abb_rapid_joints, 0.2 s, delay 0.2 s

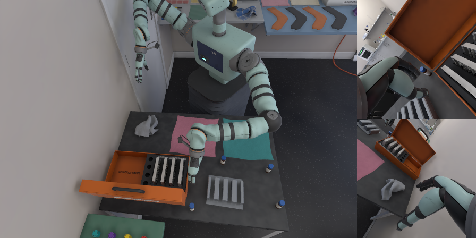R joints -34 135 54 123 113 -47 49, 430 -177 274, 0 0 -100, 86 50 0, 81, tips 13 -10 103, 18 89 104, 3 90 105. L joints 66 69 -56 94 77 -98 109, 593 373 145, 2 4 -100, -78 -62 -4, 35, tips 13 -16 105, 18 -64 105, 4 -64 105. Torso joints 243. Base. Camera 805 623 1010, -34 -49 -80, -75 66 -8
T_ROB_R: MoveAbsJ [-34.1,135.2,54.3,123.0,112.7,-46.5,48.5], vmax, fine, tool0;
T_ROB_R: g_MoveTo 80.6;
T_ROB_R: Set_thumb [12.6,-10.4,103.3];
T_ROB_R: Set_index [17.8,89.0,104.3];
T_ROB_R: Set_middle [3.4,89.6,105.3];
T_ROB_L: MoveAbsJ [66.3,69.2,-55.8,94.0,76.9,-98.1,109.3], vmax, fine, tool0;
T_ROB_L: g_MoveTo 35.4;
T_ROB_L: Set_thumb [12.5,-15.7,104.7];
T_ROB_L: Set_index [17.6,-63.7,105.3];
T_ROB_L: Set_middle [3.8,-63.7,105.4];
Set_torso [242.9];
Set_base [0.0,0.0,0.0];

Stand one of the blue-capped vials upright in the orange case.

T_ROB_R: MoveAbsJ [-34.2,135.3,54.3,123.0,112.7,-46.5,48.5], vmax, fine, tool0;
T_ROB_R: Set_thumb [12.6,-10.3,103.3];
T_ROB_L: MoveAbsJ [67.0,65.4,-55.6,80.6,73.6,-94.0,105.6], vmax, fine, tool0;
T_ROB_L: g_MoveTo 35.3;
T_ROB_L: Set_thumb [12.7,-15.4,104.8];
T_ROB_L: Set_index [17.5,-63.1,105.2];
T_ROB_L: Set_middle [3.9,-63.8,105.4];
Set_base [-0.1,0.0,0.0];
